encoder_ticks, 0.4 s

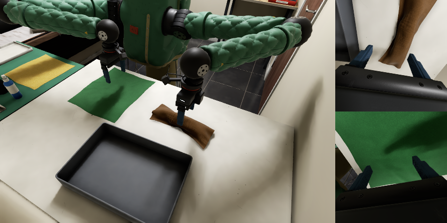R joints 102 22 -90 123 102 -89 15, 522 88 875, -1 -1 -100, 100 -6 -1, 98. L joints -37 106 45 116 102 -88 -57, 637 494 909, 3 0 -100, -100 6 -3, 86. Torso joints 444. Base. Camera 1094 620 1404, -64 -28 -72, -44 90 4
3203,2298,1029,3450,3203,1041,2215,98,1623,3252,2555,3364,3213,1045,1397,86,444,0,0,2048

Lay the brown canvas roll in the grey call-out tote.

3203,2149,1028,3300,3195,1045,2228,98,1628,3198,2540,3349,3179,1022,1329,98,444,0,0,2048
